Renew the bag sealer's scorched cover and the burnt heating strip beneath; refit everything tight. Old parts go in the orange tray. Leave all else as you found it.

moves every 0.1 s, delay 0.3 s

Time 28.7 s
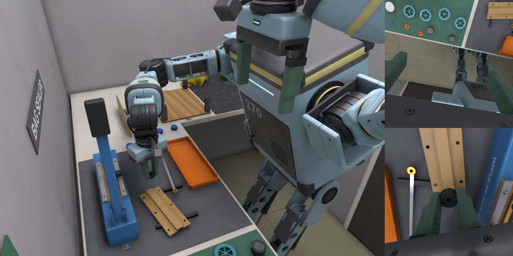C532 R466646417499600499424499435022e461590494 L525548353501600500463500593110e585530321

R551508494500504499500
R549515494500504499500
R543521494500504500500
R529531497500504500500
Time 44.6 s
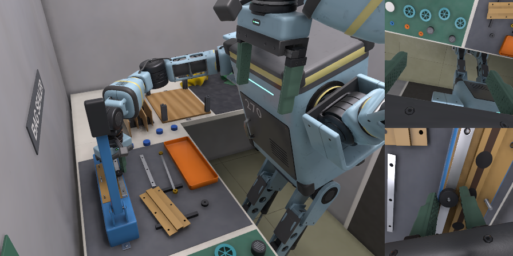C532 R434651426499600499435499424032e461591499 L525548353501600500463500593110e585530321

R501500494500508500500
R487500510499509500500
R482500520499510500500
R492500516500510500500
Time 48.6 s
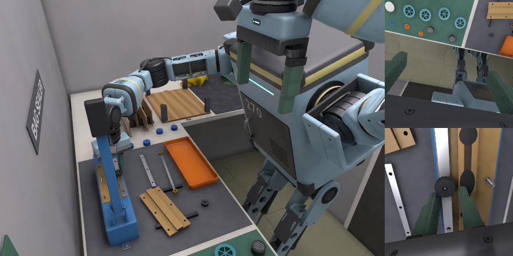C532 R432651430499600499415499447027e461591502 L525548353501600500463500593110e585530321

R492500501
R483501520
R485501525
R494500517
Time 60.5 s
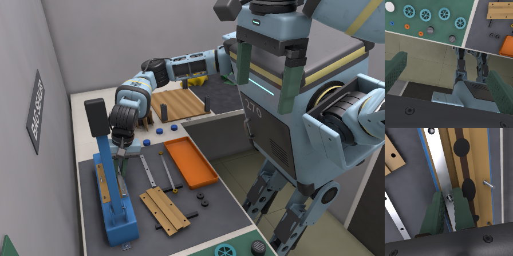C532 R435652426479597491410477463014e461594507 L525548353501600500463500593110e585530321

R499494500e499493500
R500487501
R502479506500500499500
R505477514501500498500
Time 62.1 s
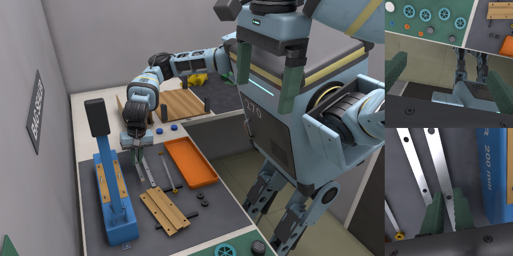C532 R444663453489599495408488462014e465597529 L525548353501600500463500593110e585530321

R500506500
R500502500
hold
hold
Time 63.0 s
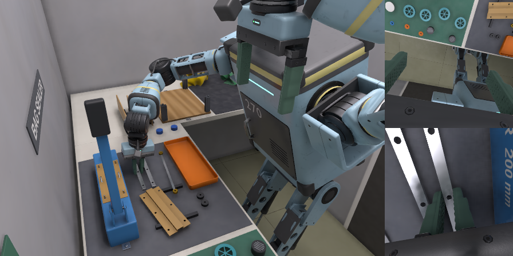C532 R444672453489599495408488462015e466601528 L525548353501600500463500593110e585530321

hold
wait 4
R500493500
R500484500501500500512
R499469500501500499500
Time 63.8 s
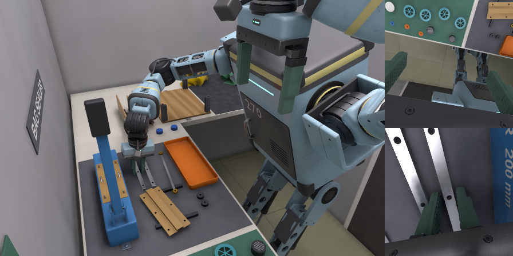C532 R444672453489599495408488462022e466601528 L525548353501600500463500593110e585530321

R499457499500501498500e496478502
R498450496500500498500e495474498
R496450490501500497500
R490458477501500496500
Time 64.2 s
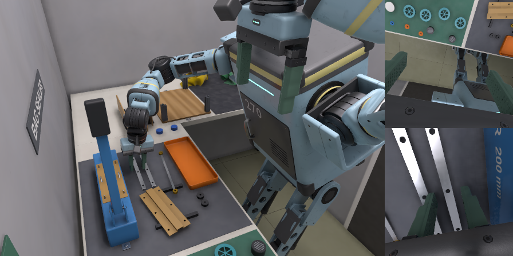C532 R444665453490599496408489462034e465598529 L525548353501600500463500593110e585530321

R484469464501500497500
R480481455501500497500
R479492452501500497500
R480498454501500498500
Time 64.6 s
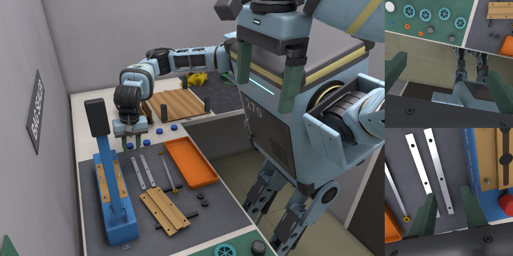C532 R442644448494600497408493462034e463588524 L525548353501600500463500593110e585530321

R482502459501500499500
R488508474
R494512489500500500500
R497510498
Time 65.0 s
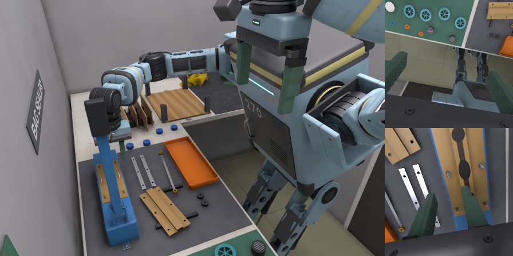C532 R433639427499600499407498462034e460586500 L525548353501600500463500593110e585530321

hold
hold
hold
R500505500
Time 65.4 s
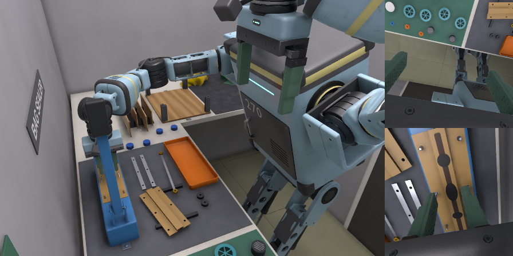C532 R429642420500600499407499462034e462588490 L525548353501600500463500593110e585530321

R499512500
R499520500e501506498
R499523500
R500521500
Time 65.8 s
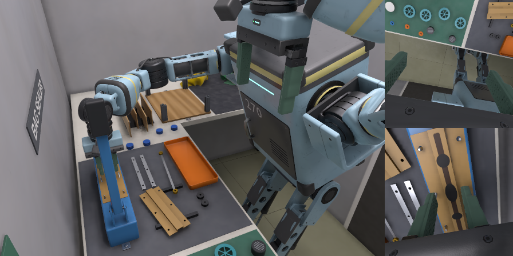C532 R429642420499600499407499462034e462588490 L525548353501600500463500593110e585530321

R500514500
R500506500
R500502500
hold
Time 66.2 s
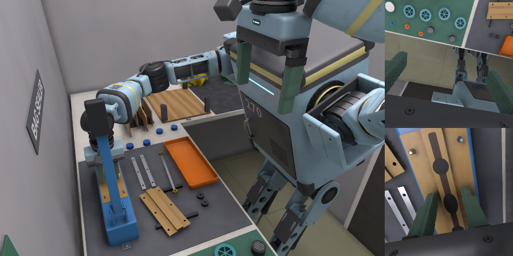C532 R429651420499600499407499462034e463592489 L525548353501600500463500593110e585530321

R500500500500500500497
hold
R500500500500500500497
hold
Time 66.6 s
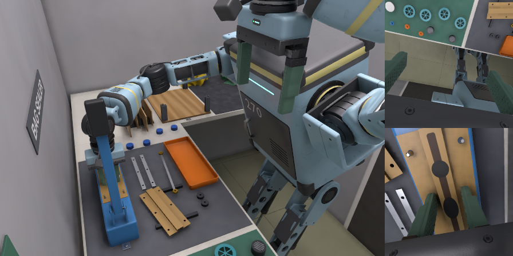C532 R429654420499600499407499462034e463593489 L525548353501600500463500593110e585530321

R500500500500500500497
hold
R500500500500500500497
hold
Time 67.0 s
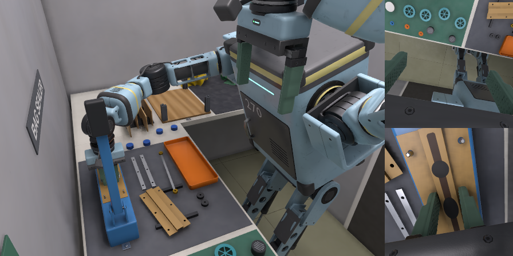C532 R429654420499600499407499462028e463593489 L525548353501600500463500593110e585530321

R500500500500500500497
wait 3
R500493500
R500485500
R499474500
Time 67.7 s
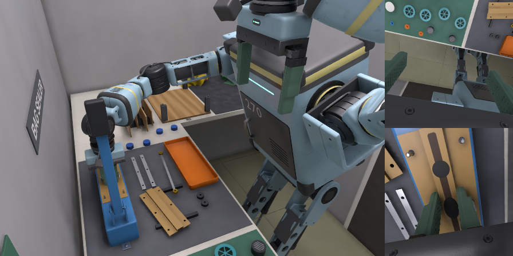C532 R429654420499600499407499462023e463593489 L525548353501600500463500593110e585530321

R503468502
R518473510
R535485520e495492535
R543495526
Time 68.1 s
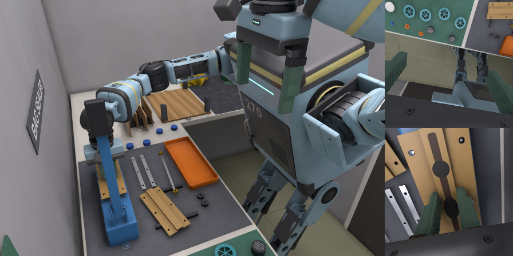C532 R429647420499600499407499462023e462590490 L525548353501600500463500593110e585530321

R546500528
R547503527
R548504527
R548504527e504502529
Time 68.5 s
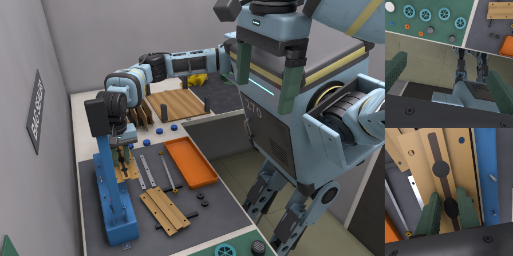C532 R442640428499600499407498462023e460586503 L525548353501600500463500593110e585530321

R547504527500499499500e504500526
R547504528
R548505528
R547506527
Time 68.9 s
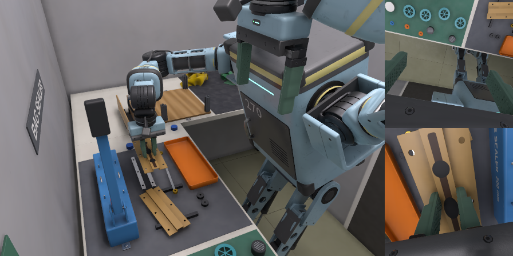C532 R460641439499600499407499462023e461588517 L525548353501600500463500593110e585530321

R546512526
R541522523
R534533519e507519508
R520540512501500500500e506521504
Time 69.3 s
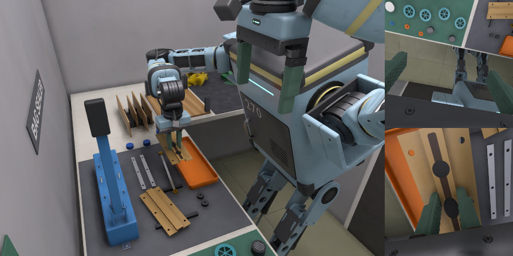C532 R483643453499600499408499461023e464590527 L525548353501600500463500593110e585530321

R507541504
R502537501
R500531500500499500500
R500522500
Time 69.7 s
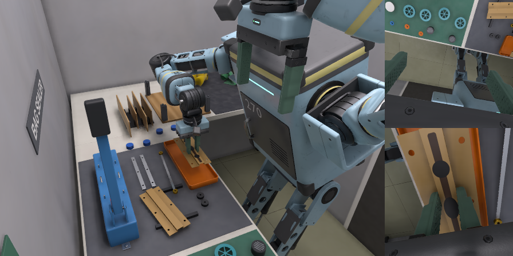C532 R497657461499600500408499462023e466598531 L525548353501600500463500593110e585530321

R500514501
hold
R500502500
hold
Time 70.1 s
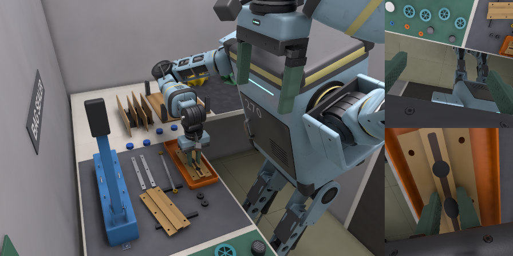C532 R498670461500600500408500461023e469606532 L525548353501600500463500593110e585530321

hold
R500502500
R500503500
hold
hold
R500502500500500500509
R500501500
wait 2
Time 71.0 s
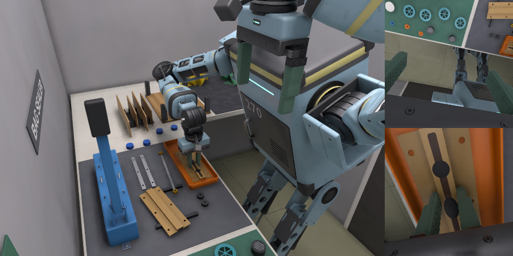C532 R498672461500600500408499461023e469606532 L525548353501600500463500593110e585530321

hold
R500493499
R499486499
R499476500
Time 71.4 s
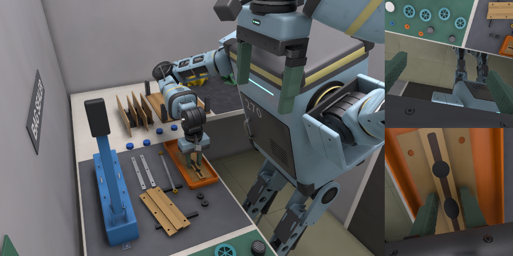C532 R498672461500600500408500461032e469607532 L525548353501600500463500593110e585530321

R498467500500500499511
R488462498e494475502
R477463498e495472504
R464472497500501500500
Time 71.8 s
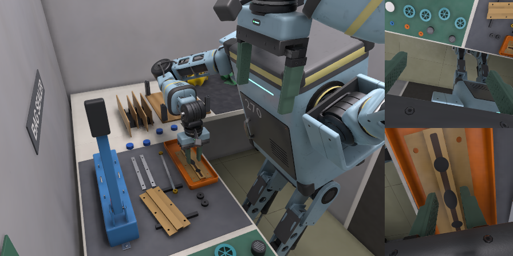C532 R497666461499600500408499461032e468604532 L525548353501600500463500593110e585530321

R454482496
R450488496
R450490496
R450490496
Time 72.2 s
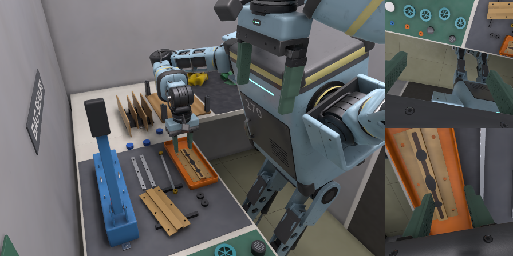C532 R485650460500600500408500461043e466593534 L525548353501600500463500593110e585530321

R449490495
R450491495e495491489
R450491495e494491487
R450491496e494493484
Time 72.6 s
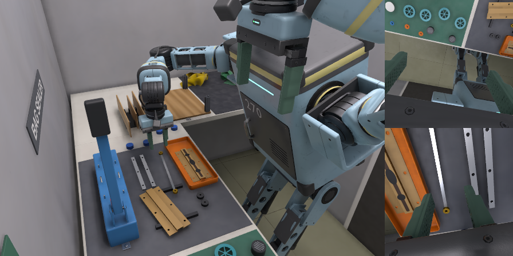C532 R463645458500600499408500461043e466589535 L525548353501600500463500593110e585530321

R450491496501501500500
R450490496
R452492495
R456497496
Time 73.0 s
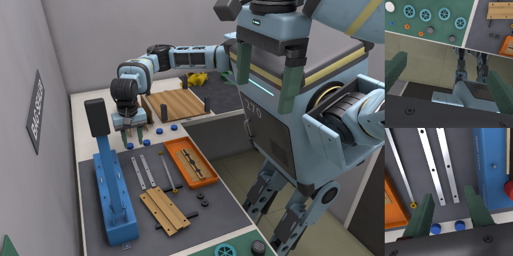C532 R440641455500600500408500462043e464586529 L525548353501600500463500593110e585530321

R462504497
R477511498
R491513499
R499509500
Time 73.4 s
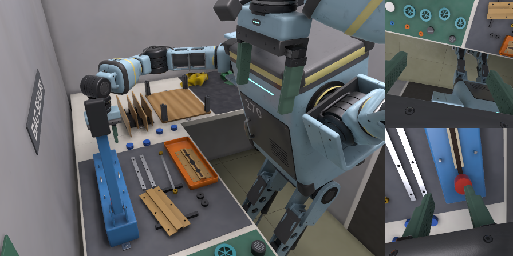C532 R422638453501600500407501462043e461585519 L525548353501600500463500593110e585530321

hold
hold
hold
R500505500
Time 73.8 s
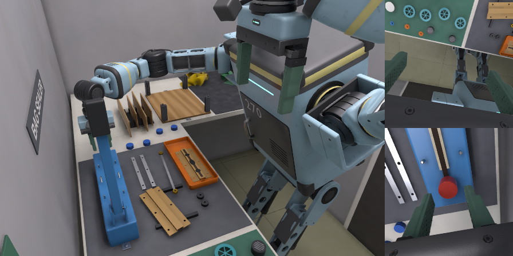C532 R416642452500600500407500462043e461587514 L525548353501600500463500593110e585530321

R500509500499500501500
R501514500
R500516500e501504500
R500515500
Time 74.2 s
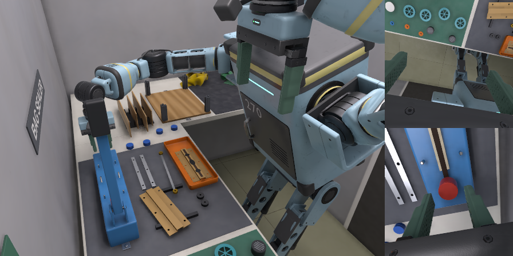C532 R416643452500600500407500462043e461587514 L525548353501600500463500593110e585530321

R500511500
R501507500
hold
hold
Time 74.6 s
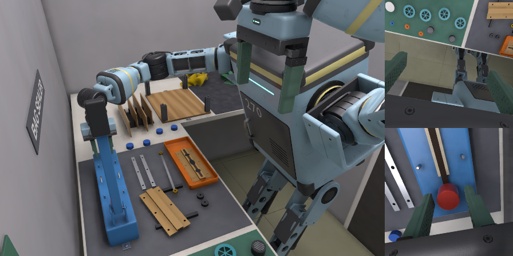C532 R416650452499600499407499462043e461589515 L525548353501600500463500593110e585530321

R500500500500500500460
R500500500500500500460
R500500500500500500460
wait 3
R500500500500500500469
hold
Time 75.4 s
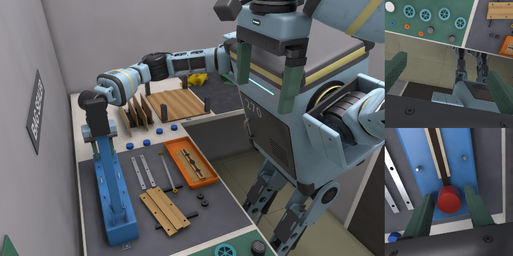C532 R416651452499600499407499462043e461590515 L525548353501600500463500593110e585530321

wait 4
R500497500
R499494500
R499490500
R500488500
R501493501
